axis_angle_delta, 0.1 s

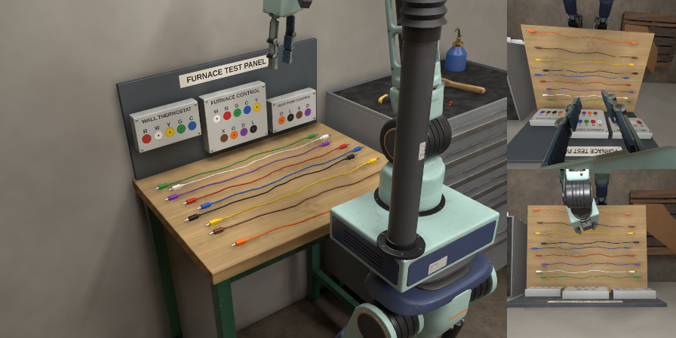R 475 33 396, 12 4 -99, -32 95 0, 48. Base. Camera -622 742 785, 77 -42 -48, -51 -86 -6

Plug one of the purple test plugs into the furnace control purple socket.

position: 1.7 3.3 -3.4; rotation: 0.17 -0.33 0.93 9.1; gripper: 2.1
base: 0.0 0.0 0.0
